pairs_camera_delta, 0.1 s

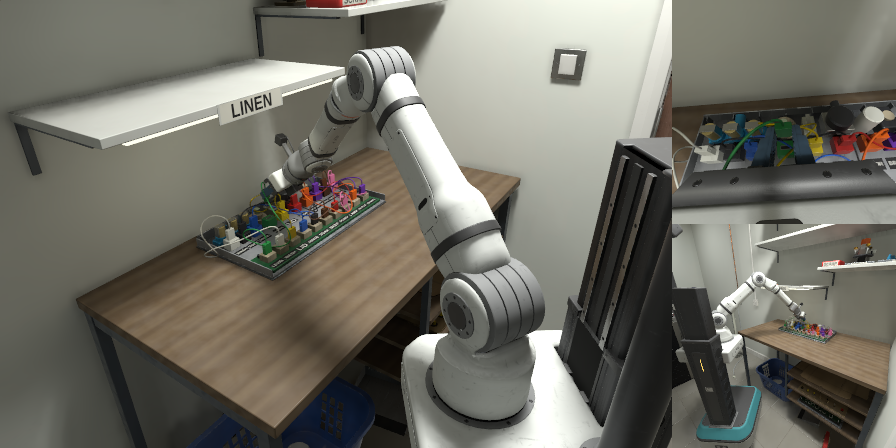R -182 -87 1315, -60 34 72, 60 -41 69, 21. Base. Camera 651, -4 -88 -47

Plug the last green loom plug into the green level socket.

position x=+0 y=+25 z=+13 rotation rx=-1.7 ry=+0.2 rz=-0.5 grip=-21 | base forward=+0 left=+0 turn_left=+0.0
